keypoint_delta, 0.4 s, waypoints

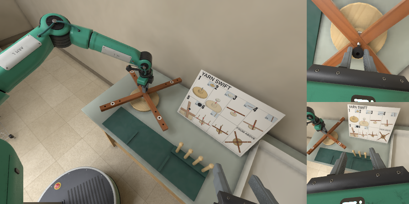R 163 287 35, 24 64 73, 95 0 -30, 56. L -25 660 562, 0 100 -1, 39 1 92, 27. Base. Camera 779, 3 82 58, 100 -4 0

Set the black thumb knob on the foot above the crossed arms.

R500500499500500501500501501 L491503504489501475510501524 B500500500
